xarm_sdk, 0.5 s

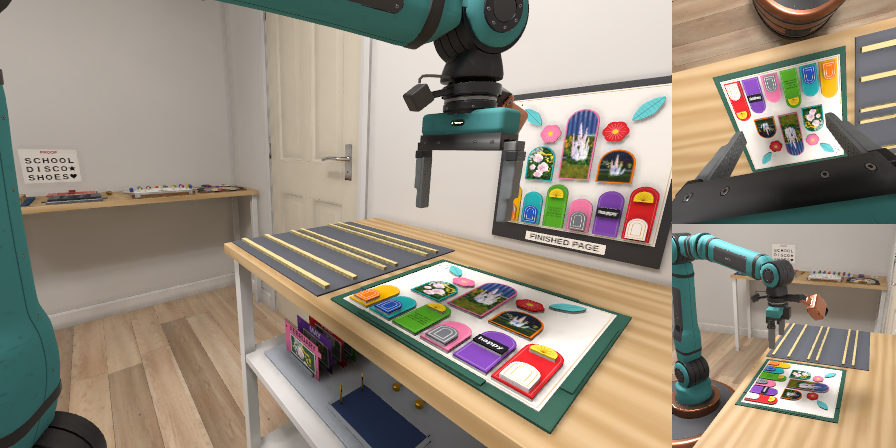R 345 -493 178, 0 0 -100, 56 83 0, 110. Base. Camera -111 -457 249, 93 29 -23, 30 -96 1
arm.set_servo_cartesian([344.8, -493.0, 177.5, 179.8, -0.1, 145.9])
arm.set_gripper_position(848)
base.move(0.0, 0.0, 0.0)

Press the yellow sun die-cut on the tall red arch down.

finish()
